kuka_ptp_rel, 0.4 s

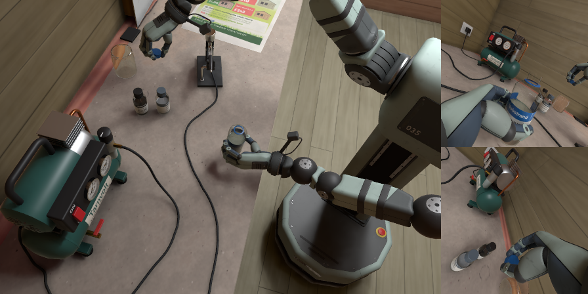R joints 155 33 -76 79 -48 -15 -13, 367 -688 1090, 10 -9 -99, 90 -42 13, 15, tips 14 24 104, 18 48 105, 4 55 105, -10 46 102. L joints 79 -22 66 67 -14 18 -7, 386 -398 975, -33 -92 -18, -94 34 -1, 41, tips 13 -10 104, 17 -63 105, 4 -64 105, -10 -64 102. Torso joints 720. Camera 838 -140 1747, -45 -30 -84, -62 78 5

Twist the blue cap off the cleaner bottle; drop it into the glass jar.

R: PTP_REL {A1 -5.25, A2 10.30, A3 5.34, A4 -15.23, A5 12.80, A6 -0.42, A7 11.98}
R: GRIP(0.3)
L: PTP_REL {A1 0.03, A2 0.10, A3 0.00, A4 0.16, A5 -0.05, A6 0.04, A7 -0.02}
L: GRIP(25.2)
